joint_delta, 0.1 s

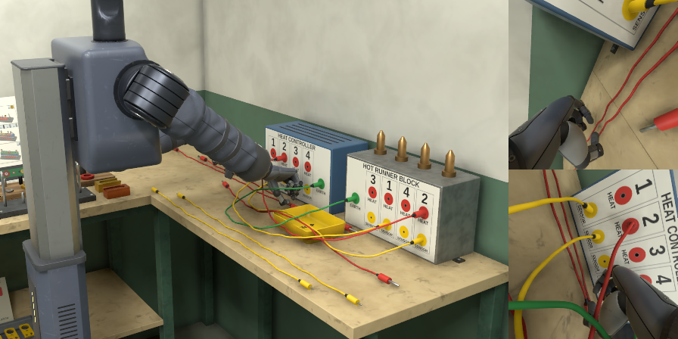R joints 53 -11 -85 55 -2 -69 48, 605 108 867, 33 -41 -85, 89 45 12, 7, tips 18 31 106, 18 63 108, 6 44 74, -10 40 66, -22 39 60. L joints 15 26 3 88 -2 -66 -8, 567 492 895, -3 52 -86, -100 -6 0, 7, tips 18 -31 107, 18 -63 108, 6 -43 74, -10 -40 66, -22 -39 60. Torso joints 792. Base. Camera -403 -1475 1542, 46 84 -29, 87 -49 0

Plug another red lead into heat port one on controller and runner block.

R503493478476509518517501t500500500i500500500m500500500r500500500l500500500 L500500500500500500500501t500500500i500500500m500500500r500500500l500500500 B500500500
